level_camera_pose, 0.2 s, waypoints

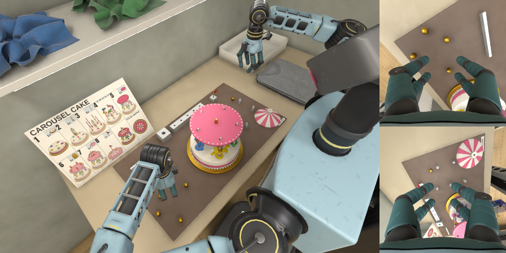R 228 545 752, 0 100 -1, 48 -1 -88, 31, tips 18 -24 131, 19 23 131, -19 24 131, -19 -24 131. L -121 698 273, 0 100 0, -30 0 95, 49, tips 19 33 131, 19 -33 131, -19 -32 131, -19 33 131. Base. Camera 1664, -5 79 61, 100 6 0
R557636438500600499548499412031t500500500i500500500m500500500r500500500 L470674318500600500470500595049t500500500i500500500m500500500r500500500 B500500500

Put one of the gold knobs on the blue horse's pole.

R557636439500600500548500412032 L465684307500600500474500597050
